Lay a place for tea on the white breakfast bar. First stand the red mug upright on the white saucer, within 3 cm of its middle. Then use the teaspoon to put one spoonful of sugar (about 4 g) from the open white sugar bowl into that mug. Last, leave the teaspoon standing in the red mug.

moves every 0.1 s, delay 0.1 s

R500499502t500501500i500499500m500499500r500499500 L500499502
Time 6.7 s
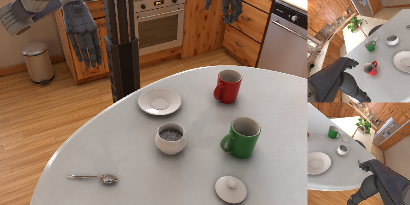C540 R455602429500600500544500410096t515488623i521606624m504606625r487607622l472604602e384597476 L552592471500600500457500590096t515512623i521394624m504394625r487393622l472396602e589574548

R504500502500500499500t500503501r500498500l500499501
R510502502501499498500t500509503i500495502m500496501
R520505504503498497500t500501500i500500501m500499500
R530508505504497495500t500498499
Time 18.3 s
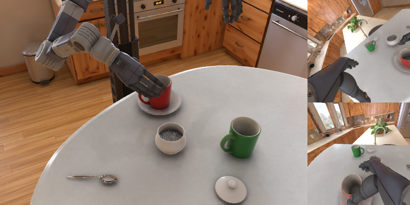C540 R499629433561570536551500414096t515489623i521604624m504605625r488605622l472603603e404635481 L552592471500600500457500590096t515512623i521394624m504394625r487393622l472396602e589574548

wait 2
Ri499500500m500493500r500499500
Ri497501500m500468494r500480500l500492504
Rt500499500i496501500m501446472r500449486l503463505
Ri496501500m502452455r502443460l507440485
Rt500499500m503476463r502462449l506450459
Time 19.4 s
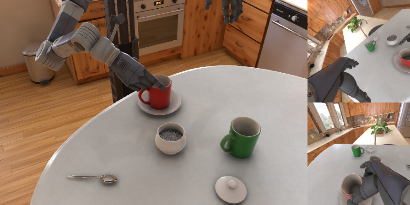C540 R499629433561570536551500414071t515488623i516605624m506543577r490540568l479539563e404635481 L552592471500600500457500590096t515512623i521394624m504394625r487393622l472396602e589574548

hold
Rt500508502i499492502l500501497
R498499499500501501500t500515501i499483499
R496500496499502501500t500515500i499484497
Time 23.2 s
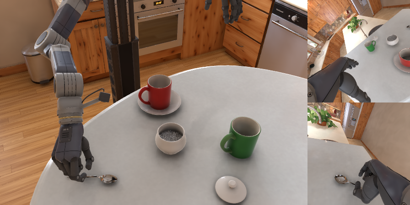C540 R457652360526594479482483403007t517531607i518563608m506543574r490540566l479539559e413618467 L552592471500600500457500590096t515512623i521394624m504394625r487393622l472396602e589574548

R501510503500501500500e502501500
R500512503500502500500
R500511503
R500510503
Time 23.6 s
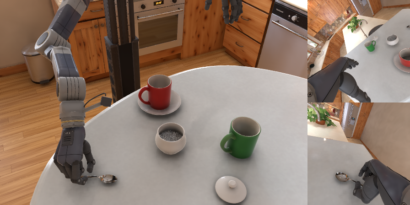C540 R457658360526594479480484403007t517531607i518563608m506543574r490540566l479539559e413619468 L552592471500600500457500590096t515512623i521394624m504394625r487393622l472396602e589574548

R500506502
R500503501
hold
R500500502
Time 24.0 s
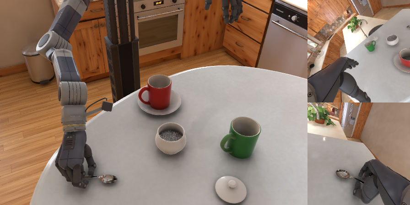C540 R457660360526594479480484403007t517531607i518563608m506543574r490540566l479539559e414620468 L552592471500600500457500590096t515512623i521394624m504394625r487393622l472396602e589574548

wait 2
R500500502
R500501502t500504500i500496500
Rt500505500
Ri500495500
Ri501495500
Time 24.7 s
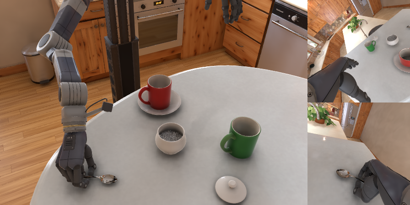C540 R457660360526594479480484403000t518536606i518559608m506543574r490540566l479539559e414620468 L552592471500600500457500590096t515512623i521394624m504394625r487393622l472396602e589574548

Ri501495500
Rt500501500i501495500
Rt500497500i500499500
Rt500500499i500498498m500500499r500500499l500500499
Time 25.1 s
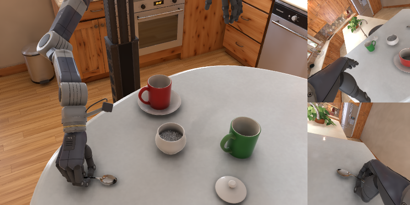C540 R457660360526594479480484403000t518536606i519555608m506543574r490540566l479539559e414620468 L552592471500600500457500590096t515512623i521394624m504394625r487393622l472396602e589574548

Rt500503498i500496497m500500497r500500497l500500497
hold
Rt501505498i501496498m500500497r500500497l501500497
R500497502t500504499i500497499m500500497r500500497
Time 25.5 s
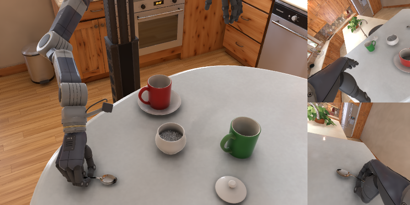C540 R457661360526594479480484403000t518537605i519554607m506543572r490540563l479539557e414620468 L552592471500600500457500590096t515512623i521394624m504394625r487393622l472396602e589574548

R500493502t500502500i500498500m500500497r500500497l500500498
R502487502t500501500i500499500m500500497l500501498
R507482503500498502500r499501499
R515475506500495505500
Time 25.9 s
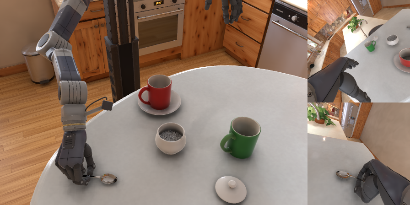C540 R457657360526594479480484403000t517537606i519554608m506544568r490540560l479540554e414619468 L552592471500600500457500590096t515512623i521394624m504394625r487393622l472396602e589574548

R523470509500492507500t500502499i500497499r500501500
R531468512501489510500l500500501
R537467515501487512500i500498499e518474488
R541469517501485513500t500502500i500498499
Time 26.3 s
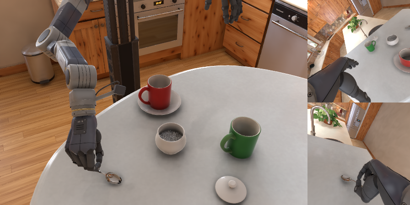C540 R468645364516597483496483402000t518538605i519552607m506543567r490541560l479540554e418611464 L552592471500600500457500590096t515512623i521394624m504394625r487393622l472396602e589574548

R543473520501484514500i500497499r500501499l500500499
R545480524501483515500t501503499m500501499r500501498
R544486526501483516500t501503499i501496499m500501498l500501498
R540492526500484514500t501504498i501496498m500501497r499501498l500501498
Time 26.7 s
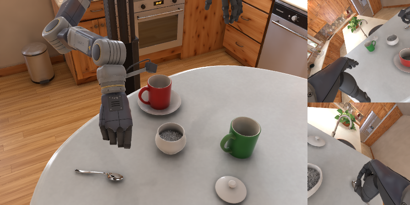C540 R489634374495599486527488405000t518539605i519551607m506544566r490542559l478541553e429603461 L552592471500600500457500590096t515512623i521394624m504394625r487393622l472396602e589574548

R533497523500486512500t500505498i501496497r499501498e522491500
R518500514500492507500t500502500i500498499e514494500
R505499505m500500501r500500501l501499501e507498500
Ri500498499m500499502r500499502e503499500
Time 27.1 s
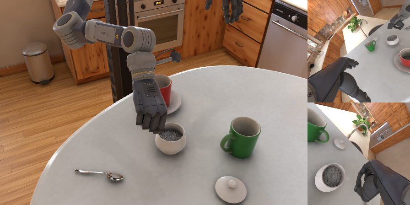C540 R499633380485598484541492409000t518539606i519551607m507545564r490543557l478541552e435601461 L552592471500600500457500590096t515512623i521394624m504394625r487393622l472396602e589574548

Rm500499503r500499502l501499502
Rr500499502
Rm500500502
Rt500501499i500499499l500500501
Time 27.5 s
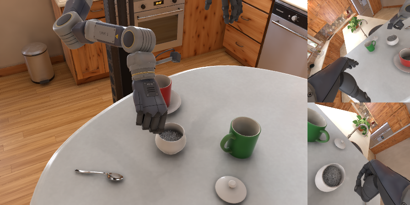C540 R498633380486598485541492409000t518539606i519551608m507543567r490541560l479540554e435600461 L552592471500600500457500590096t515512623i521394624m504394625r487393622l472396602e589574548

R494502500499502498500t500499500i500502500m500500502r500500502l500500502
R487505497498506496500t500494501i499508500m500500505r500499504l500500503
R478509492497510492500t500492501i499511500m500500505r500499505l500500503
R470513489496514489500i499509500m500500505r500499503
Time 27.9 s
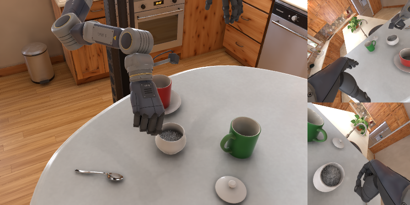C540 R494636378491598483532487406002t518534607i519558607m507543572r490540564l478540557e430604462 L552592471500600500457500590096t515512623i521394624m504394625r487393622l472396602e589574548

R461517486496518486500t500497500r500500502l500500502
R457520484495520484500
R456521484494521483500e475522509
R457520484494521484500l501499500
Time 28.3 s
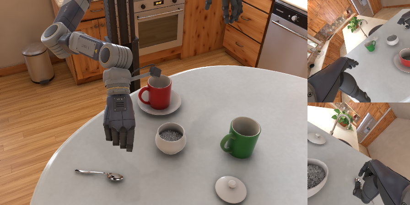C540 R476644370508597476499476403007t518531607i518563608m507543574r490540566l478540559e417614465 L552592471500600500457500590096t515512623i521394624m504394625r487393622l472396602e589574548

R462518486495519486500l501499500
R468515489496516488500l501499501
R477511492496511491500
R485507496497507494500
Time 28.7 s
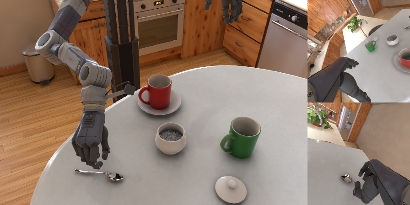C540 R463651365518593467473472408007t518531607i518563608m507543574r490540566l479539560e412622469 L552592471500600500457500590096t515512623i521394624m504394625r487393622l472396602e589574548

R494502499499504497500
hold
hold
R500499502
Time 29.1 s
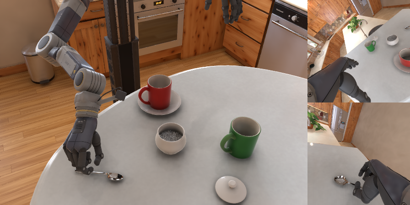C540 R461652363520591465467472410007t518531607i518563608m507543574r490540566l479539560e412622470 L552592471500600500457500590096t515512623i521394624m504394625r487393622l472396602e589574548

R500500502
R500502502
R500506502500499500500
R500510501500498500500
R500512501
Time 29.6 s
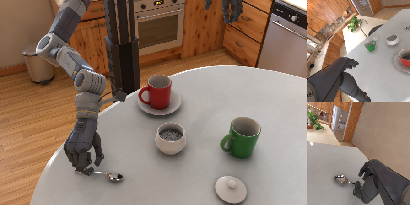C540 R461654363520591465468472409007t518531607i518563608m507543574r490540566l479539560e412624470 L552592471500600500457500590096t515512623i521394624m504394625r487393622l472396602e589574548

R500511502500499500500
R500510502e501500500
R500507502
R500503502
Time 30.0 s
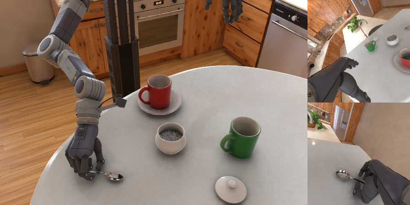C540 R461659363521591465469472409007t518531607i518563608m507543574r490540566l479539560e412624471 L552592471500600500457500590096t515512623i521394624m504394625r487393622l472396602e589574548

hold
R500503501
hold
hold
R500503501503499500500
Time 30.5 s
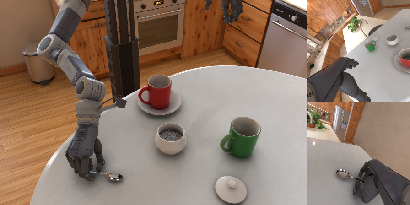C540 R461659364521591465469473409006t518532606i518563608m507543575r490540566l479539560e412624471 L552592472500600500457500590096t515512623i521394624m504394625r487393622l472396602e589574548

R500502501507497499500
R500502501508497498500t499498500
R500500501507497498500
R499499502504498499500
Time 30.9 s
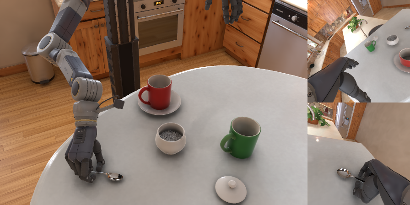C540 R461660364524594477473484405007t518532606i518563608m507543575r490540566l479539560e414621469 L552592471500600500457500590096t515512623i521394624m504394625r487393622l472396602e589574548

hold
R499498502500500500500
hold
Rt500500501
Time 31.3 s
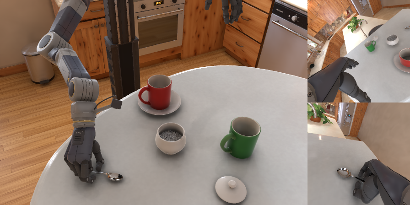C540 R461660364525594478474485405008t517531606i518563608m507543574r490540566l479539560e414621469 L552592471500600500457500590096t515512623i521394624m504394625r487393622l472396602e589574548

Rt500504500i500496500
Rt500505500i500495500
Ri500495500
Ri500495500
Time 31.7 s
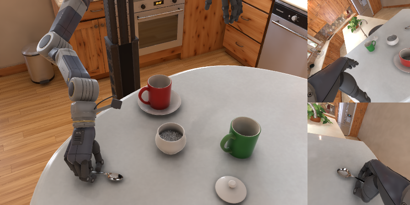C540 R461660364525594478474485405001t517535606i518558608m507543574r490540566l479539560e414621469 L552592471500600500457500590096t515512623i521394624m504394625r487393622l472396602e589574548

Rt500502500i500495500
Ri500495500
Rt501502500i501495500
Rt500500499i500499499m500500499l500500499
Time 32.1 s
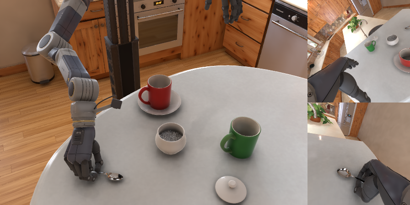C540 R461660364525594478474485405000t517536607i519554609m507543574r490540566l479539560e414621469 L552592471500600500457500590096t515512623i521394624m504394625r487393622l472396602e589574548

Rt501502498i501497497m500500497r500500498l500500498
Rt501504497i501496496r500500497l501500497
Ri501496498m500500497r500500497
R500497502t500505498i500496499m500500497r500500497l501500497
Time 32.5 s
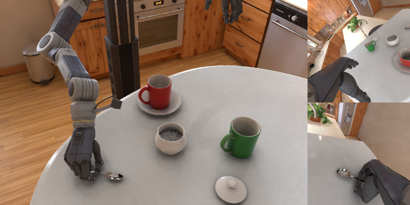C540 R461660364525594478474485405000t518537605i519553607m507543571r490540563l479539557e414621469 L552592471500600500457500590096t515512623i521394624m504394625r487393622l472396602e589574548

R500494502m500500497r500500497
R500491502i501496498m500500497r500500497l500500498
R500490501t501505498i501495498m500500497r500500497l500500498
R500489501m500500497l500501498
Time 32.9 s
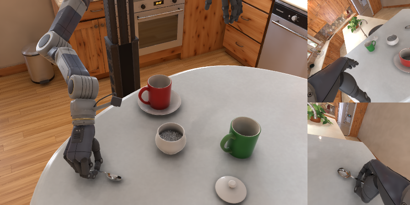C540 R461657364525594478474485405000t517537606i519552607m507544567r490540560l479539554e414620468 L552592471500600500457500590096t515512623i521394624m504394625r487393622l472396602e589574548

R500490502t501506497m500500497r500501498l500501498
R500493502
Rm500501498r500501498l500501499
hold
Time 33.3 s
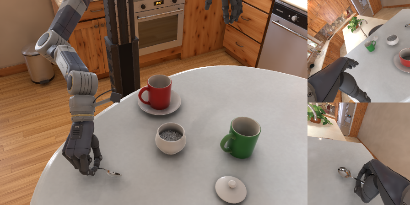C540 R461655364525594478474485405000t517537607i519551607m507544564r490541557l479541552e413619468 L552592471500600500457500590096t515512623i521394624m504394625r487393622l472396602e589574548

hold
R499499504502500499500m500501499r499501499l500501499
R499500507505500498500
R498500511509499498500
R498501514513499497500r500502499
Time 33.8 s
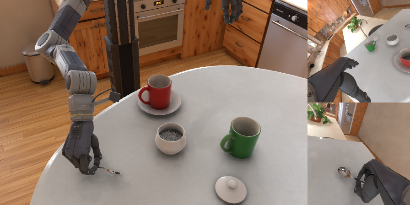C540 R461655367527595486474493404000t517536607i519551607m507545563r490542556l478542551e413618468 L552592471500600500457500590096t515512623i521394624m504394625r487393622l472396602e589574548

R498501516515499495500
R499502517516499495500
R498502516515499496500
R498503515513499496500
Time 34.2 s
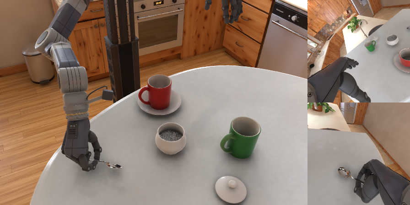C540 R460656374534594508475517405000t517536607i519551607m507545563r490543556l478542551e415615466 L552592471500600500457500590096t515512623i521394624m504394625r487393622l472396602e589574548

R499504512510499497500
R500504508506499498500
R500504505
R499503503t501505497i500498499
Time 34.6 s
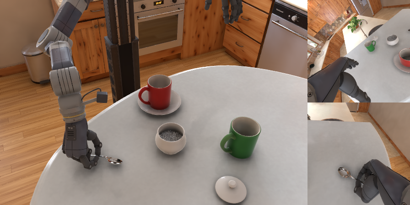C540 R460658377537591518477528407000t517536607i519551607m507545563r490543556l478542551e416615466 L552592471500600500457500590096t515512623i521394624m504394625r487393622l472396602e589574548

Rt500502499i500499500
Rt500499500i500501500
R500499501t500498500i500502500
Rt500496500i500504500
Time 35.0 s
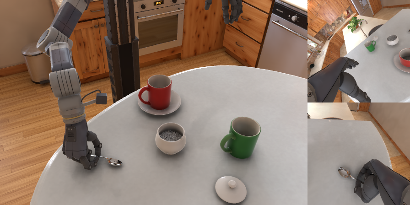C540 R460659377537591518477528407000t517536607i519552607m507545563r490543556l478542551e416615466 L552592471500600500457500590096t515512623i521394624m504394625r487393622l472396602e589574548

Rt500495500i499505500
R500499502t500495500i499509500m500499505r500498504l500498504
Rt500499499m500498507l500499503
Rm500498507r500498507l501498505
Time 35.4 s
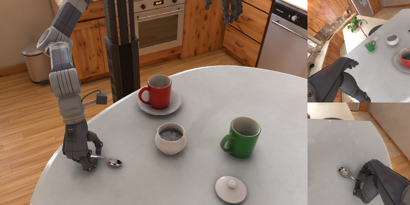C540 R460659377537591518477528407007t517530607i518560607m507544566r490542558l478540553e416615466 L552592471500600500457500590096t515512623i521394624m504394625r487393622l472396602e589574548

Rt500501500m499500506r500500504l501500503
Rr500500504l500500503
Rm500500503l500500502
Rr500500502
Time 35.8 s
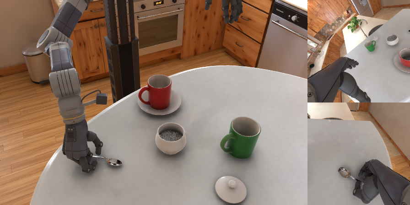C540 R460659377537591518477528407007t517531607i518563607m506544573r490541564l478540557e416615466 L552592471500600500457500590096t515512623i521394624m504394625r487393622l472396602e589574548

Rm500500501r500500502l501500501
Rl501500501
Rr500499501
R500499502497502502500l500499501
R500500503493503503500e491505503
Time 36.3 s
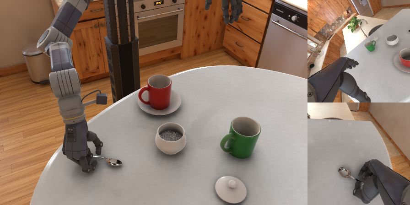C540 R460659377536592516476526406007t517531607i518563607m506543574r490540566l479539559e415616466 L552592471500600500457500590096t515512623i521394624m504394625r487393622l472396602e589574548

R500501503490504504500
R500501504487505505500
R501501504485505505500
R501502503485505505500
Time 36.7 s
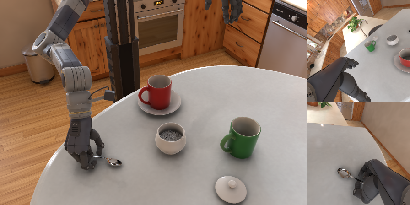C540 R460660377529596493467503406007t517531607i518563607m506543574r490540566l479539560e409622470 L552592471500600500457500590096t515512623i521394624m504394625r487393622l472396602e589574548

R501501503488504504500
R501501502492503503500
R499500500496502502500
R499499497
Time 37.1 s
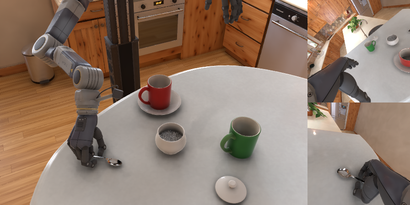C540 R460660377524595482464492407007t517531607i518563607m506543574r490540566l479539560e407625473 L552592471500600500457500590096t515512623i521394624m504394625r487393622l472396602e589574548

R498499496
R498499497
hold
hold
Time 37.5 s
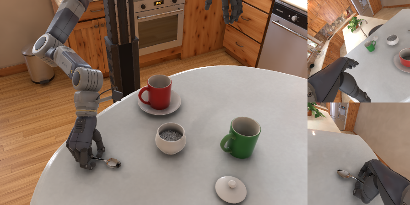C540 R459660375524595482463492407007t517531607i518563607m506543574r490540566l479539560e408624472 L552592471500600500457500590096t515512623i521394624m504394625r487393622l472396602e589574548

hold
R500500503
R501500504t500504500i500496501
Rt500505500
Ri500495500
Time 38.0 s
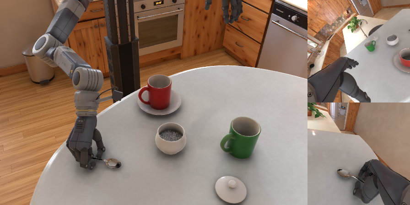C540 R460661376524595482464492407002t517534606i518560608m506543574r490540566l479539560e408625472 L552592471500600500457500590096t515512623i521394624m504394625r487393622l472396602e589574548

R500499502i500494500
Rt500501500i501494500
Rt500501500i501494500
Rt500499499i500499498
